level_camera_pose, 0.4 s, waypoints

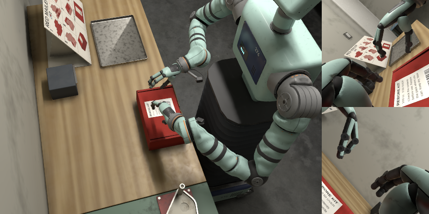R 50 1075 776, -56 79 -27, -71 -62 -35, 50, tips 13 8 105, 19 72 106, 3 68 106. L 62 1073 648, -26 91 33, 56 42 -71, 51, tips 8 -5 103, 23 -69 109, 3 -69 106. Base. Camera 1216, 5 85 53, 100 -6 0
R512769444444579473429438465050t500500500i500500500m500500500 L516768412474591533556542429051t500500500i500500500m500500500 B500500500

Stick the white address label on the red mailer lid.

R497761461443578474430437466057t500497499i500503500m501506499 L520759395474591532557541429057t502502501i496494498m500494499
